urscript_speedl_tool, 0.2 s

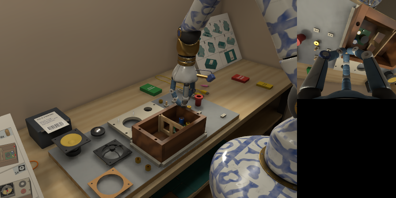R 121 470 811, -3 100 -4, -83 -4 -55, 3, tips 0 -10 146, 9 5 146, -8 4 146. Base. Camera 584, 0 49 87, 100 0 0

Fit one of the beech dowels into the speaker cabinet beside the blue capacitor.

speedl(in_tool([0.000, 0.000, 0.000, 0.00, 0.00, 0.00]), a=5)
rq_move(255)
set_thumb([0.000, -0.024, 0.015])
set_index([0.034, 0.018, 0.022])
set_middle([-0.033, 0.017, 0.024])
set_base([0.000, 0.000, 0.00])
